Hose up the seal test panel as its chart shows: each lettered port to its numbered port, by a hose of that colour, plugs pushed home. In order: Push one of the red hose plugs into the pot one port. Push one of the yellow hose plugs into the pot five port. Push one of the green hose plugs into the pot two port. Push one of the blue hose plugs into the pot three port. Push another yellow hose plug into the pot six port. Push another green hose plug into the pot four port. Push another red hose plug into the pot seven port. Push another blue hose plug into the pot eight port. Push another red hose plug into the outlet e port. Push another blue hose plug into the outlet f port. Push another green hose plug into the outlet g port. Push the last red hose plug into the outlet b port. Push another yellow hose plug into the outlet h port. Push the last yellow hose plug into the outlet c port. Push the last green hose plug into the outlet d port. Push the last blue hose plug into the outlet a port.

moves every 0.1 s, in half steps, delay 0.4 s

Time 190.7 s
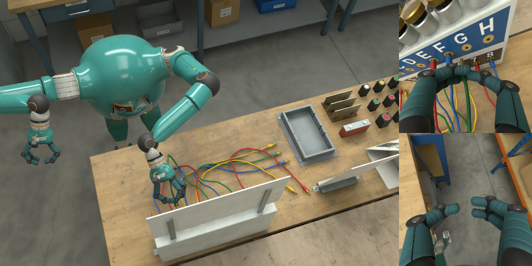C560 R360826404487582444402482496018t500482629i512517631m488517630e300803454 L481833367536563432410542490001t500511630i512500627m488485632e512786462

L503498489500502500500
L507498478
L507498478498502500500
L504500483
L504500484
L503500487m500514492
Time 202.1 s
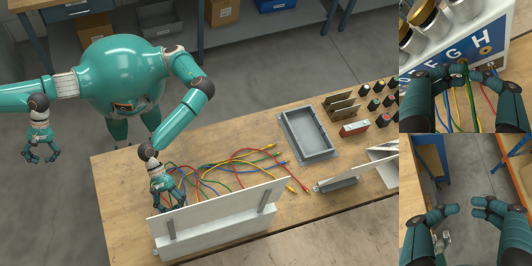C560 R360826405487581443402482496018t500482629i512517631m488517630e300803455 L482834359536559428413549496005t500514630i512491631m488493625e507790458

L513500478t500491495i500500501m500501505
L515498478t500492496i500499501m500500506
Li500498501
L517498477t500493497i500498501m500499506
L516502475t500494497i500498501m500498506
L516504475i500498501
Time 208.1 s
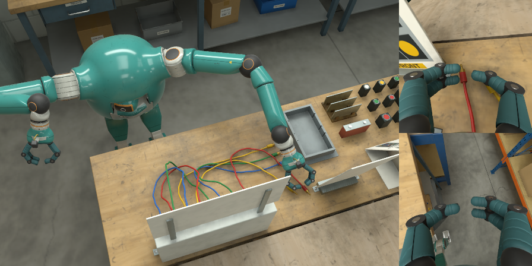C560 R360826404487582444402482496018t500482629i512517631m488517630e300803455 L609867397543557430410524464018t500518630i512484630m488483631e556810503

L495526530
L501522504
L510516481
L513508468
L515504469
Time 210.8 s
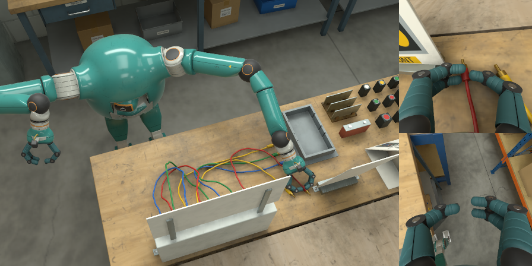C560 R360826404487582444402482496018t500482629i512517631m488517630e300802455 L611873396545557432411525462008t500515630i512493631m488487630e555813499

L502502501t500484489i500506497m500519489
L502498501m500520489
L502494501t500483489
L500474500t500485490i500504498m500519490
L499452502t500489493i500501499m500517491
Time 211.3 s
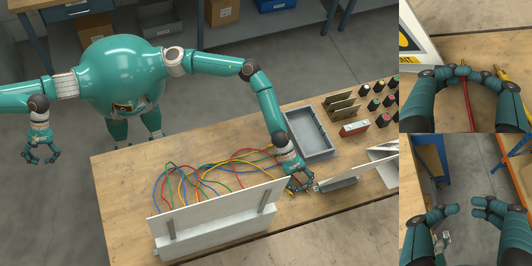C560 R360826404487582444402482496018t500482629i512517631m488517630e300802455 L611873396545557432411525462000t500511628i512502625m488485631e555813499

L494430508500502502500t500493496i500499501m500514493
L490416517502506501500
L485404522502508501500
L482398525502508501500
L473400525503510503500
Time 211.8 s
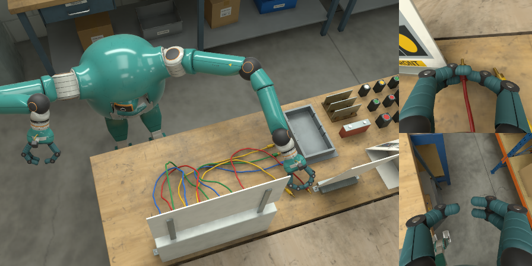C560 R360826404487582444402482496018t500482629i512517631m488517630e300802455 L611868397545557432411525462000t500510629i512502626m488485632e555811501

L463404526503510503500
L447414526503512503500t500491494
L432426523505514503500t500489493i500502499m500515492
L419442514505512503500t500488491i500503498m500517491
L408456503503512503500t500486490i500505497m500518490
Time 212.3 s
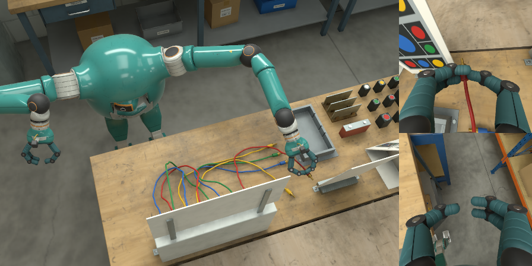C560 R360826404487582444402482496018t500482629i512517631m488517630e300802455 L607843402540559430408524468001t500511630i512501627m488486632e556804513

L402478488503510503500t500485488i500506496m500520488e494484500
L399494474502508501500t500487491i500503498m500518490e490478486
L399504466502506501500t500491494i500500499m500515492e491482471
L400508461502506501500t500493495i500499501m500514493e491484465
L403512460502506501500i500499500e487482458
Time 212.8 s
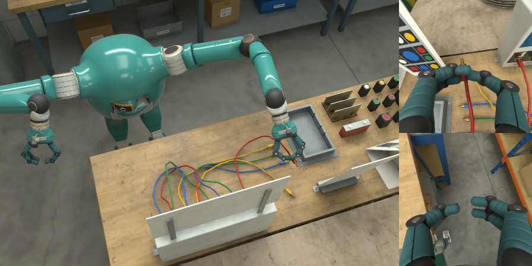C560 R360826404487582444402482496018t500482629i512517631m488517630e300802455 L587825407530562428405522479000t500511630i512501627m488485632e556800521

L401512461502506501500
L410514463503506503500
L420514460
L436522460500504502500
L455528462500502500500
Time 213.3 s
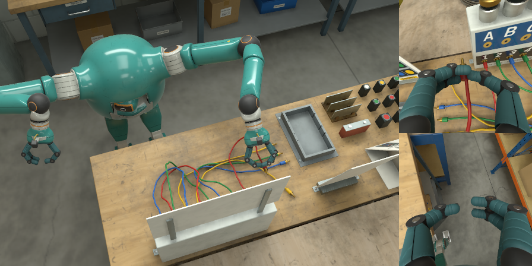C560 R361826404487582444402482496018t500482629i512517631m488517630e300803455 L560825398525564427403521485000t500511630i512501627m488486632e553795514

L470530462
L476528463
L485518475
hold
hold
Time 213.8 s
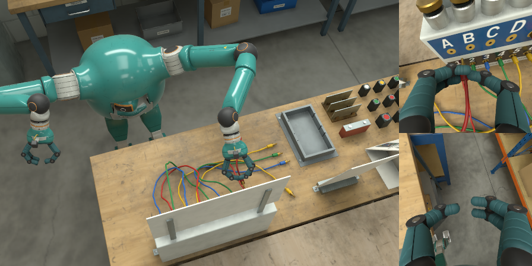C560 R360826404487582444402482496018t500482629i512517631m488517630e300803454 L541830387522565427403520489001t500511630i512501627m488486632e549793502

L500500502
hold
hold
L504498491500498500500
L508496482500496500500e487490483
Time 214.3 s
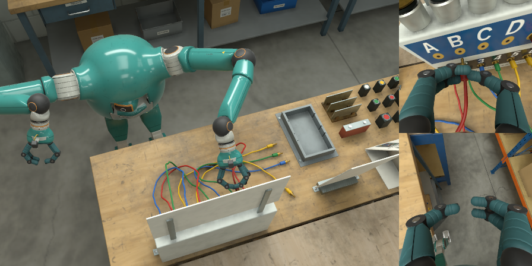C560 R360826404487582444402482496018t500482629i512517631m488517630e300803454 L538834382522565427403520489001t500511630i512501627m488486632e547793496

L505496480e487490483
L504496484
L505500486
L505500488
L502500493
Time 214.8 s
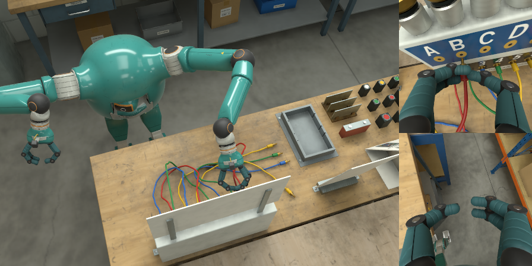C560 R360826404487582444402482496018t500482629i512517631m488517630e300803455 L539834380523565428403520487001t500511630i512501627m488486632e546792494

Lt500491494i500501499m500515491
L501500496t500489493i500503498m500516490
Lt500487492i500504498m500518489
Lt500485490i500505497m500519488
L501500496t500483488i500506496m500521486
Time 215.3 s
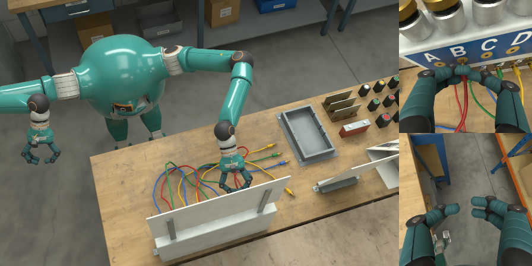C560 R360826405487582444402482496018t500482629i512517631m488517630e300803455 L539834377523565428403520487001t500511630i512501627m488486632e545792492

L503500489
L505500480t500482488i500506496m500522486
L504500476500500500500
L505500478
L504498476
L504498476
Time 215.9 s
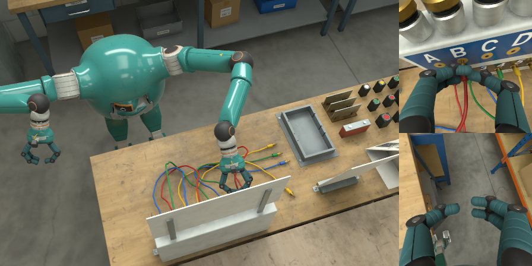C560 R360826405487582444402482496018t500482629i512517631m488517630e300803455 L540834377523565428403520487000t500511630i512503626m488486631e544792491

L504496476t500482487m500520490
L505496478
L503496481
L503496481
hold
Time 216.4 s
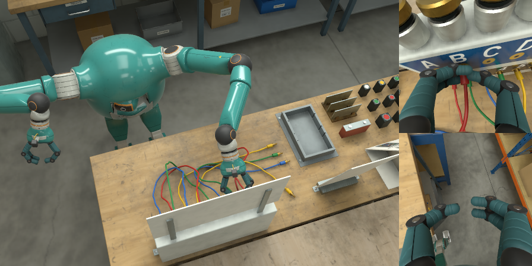C560 R360826405487582444402482496018t500482629i512517631m488517630e300803455 L540834374523566429403520487000t500510629i512503626m488486631e543793488

L502496485
hold
hold
L502498491t500491494i500503498m500511495
L501500496t500501500i500499500m500501500
L501502498t500502500i500498500m500499500
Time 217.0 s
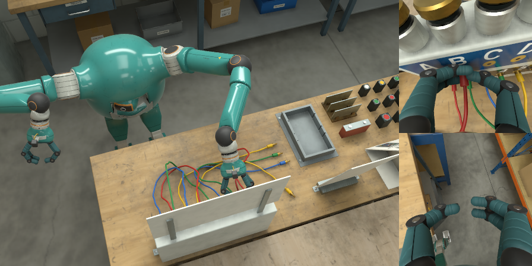C560 R360826405487582444402482496018t500482629i512517631m488517630e300803455 L541835373523566428403520487000t500510629i512503626m488486631e543793487

L500502500t500503500i500497500m500497500
L496502509499504494500t500504500i500495500m500497500
L495500520497510488500t500507501i500486502m500493499
L492498527495510489500i500484503
L494498526495508489500i500487503m500498499
L496500516496506493500i500492503m500503500
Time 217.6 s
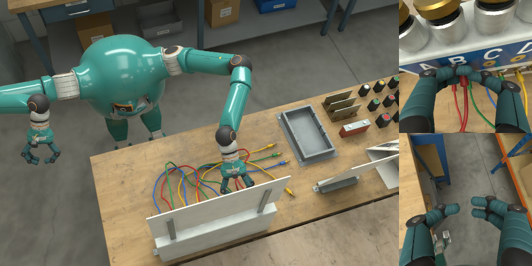C560 R360826404487582444402482496018t500482629i512517631m488517630e300803455 L541835373523565428403520487001t500511628i512502626m488484632e543793488

Lm500505500
hold
hold
Lt500495500i500505500m500505500
L500500502m500505500
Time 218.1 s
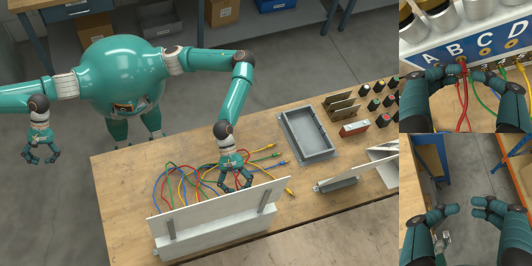C560 R360826404487582444402482496018t500482629i512517631m488517630e300803455 L539834378524560424405529493019t500518629i512485629m488479631e546793494

Lt500495500i500505500m500505500
Lt500496500i500503500m500504500
Lt500500499m500502499
Lt500494496i500506497m500506497
Lt500489493i500510495m500510494
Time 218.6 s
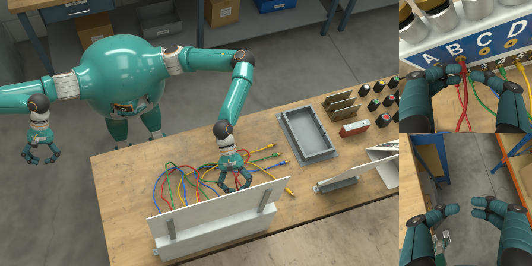C560 R360826404487582444402482496018t500482629i512517631m488517630e300803455 L539835378523560423404529493012t500515629i512487630m488486631e547793494

Lt500489493i500510494m500510494
Lt500504503i500496502m500498501
Lt500505504i500493504
Lt500506505
Lt500503502m500499501
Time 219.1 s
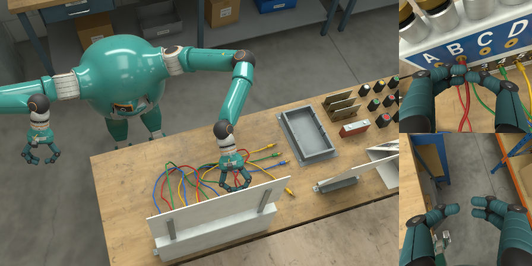C560 R361826404487582444402482496018t500482629i512517631m488517630e300803455 L539835378523560423404529493000t500507626i512496627m488491629e547793495

L501498496t500500501
L502498491t500499500
L503500489t500499499
L503498487
L504498483m500500501
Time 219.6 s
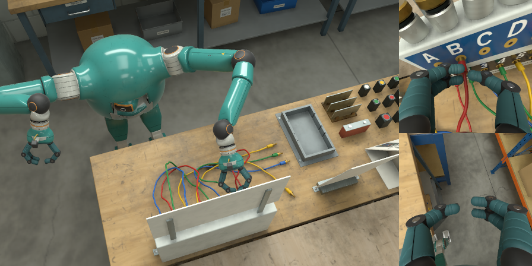C560 R360826404487582444402482496018t500482629i512517631m488517630e300803455 L539835378523560423404529493005t500512630i512490630m488489631e547793495

L503498481
L501500481
L503498479m500498503
L503498479t500496498i500502499m500500502
Lm500500502
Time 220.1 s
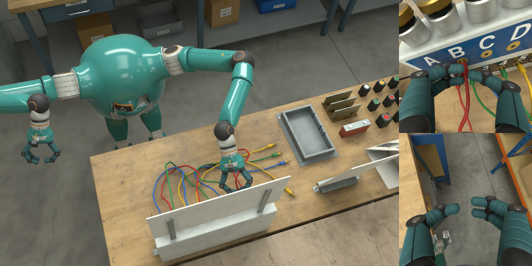C560 R360826405487582444402482496018t500482629i512517631m488517630e300803455 L540834377524560424404529493005t500513630i512490630m488491628e546793493

Li500502499
Li500502499m500500502
Lt500495498
L502498483t500496499i500501500
L502500491t500499500i500496501m500497504
L501500496t500504501i500492502m500493504
L501500498t500505501i500491501m500492504
L501500498t500506501m500491505
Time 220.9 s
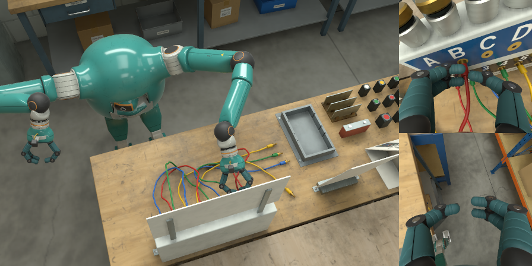C560 R360826405487582443402482496018t500482629i512517631m488517630e300803455 L540834377524561424404529493004t500513629i512492629m488491626e546794492

L501500498t500503500i500497500m500490505
L498498509t500501500m500491505e500492508
L494492526
L494478543500494500500m500501500
L502470547500482500500m500503499
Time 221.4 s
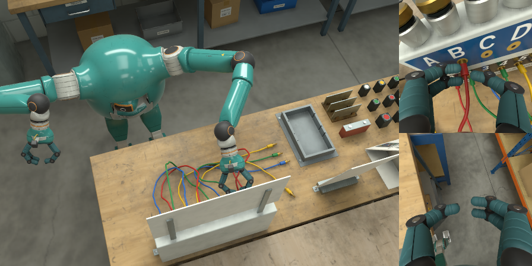C560 R360826404487582444402482496018t500482629i512517631m488517630e300803455 L540834377523560423404529493014t500517630i512484630m488488627e546794493

L510468547500472500500
L516474548500466500500
L520484547500462500500
L520498540500462498500
L521512534500462498500
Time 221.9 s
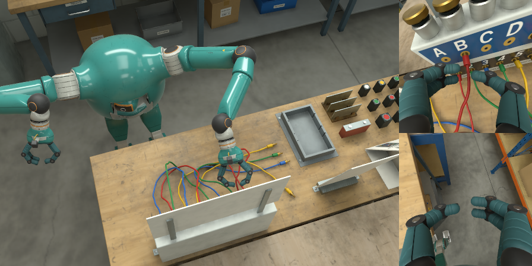C560 R360826404487582444402482496018t500482629i512517631m488517630e300803455 L540830384528560425405529488019t500518629i512483630m488482632e548792499

L523522533500462500500e490492486
L525526533500462500500e490492484
L525524533498462499500
L525524533498462499500
L524524531500462500500
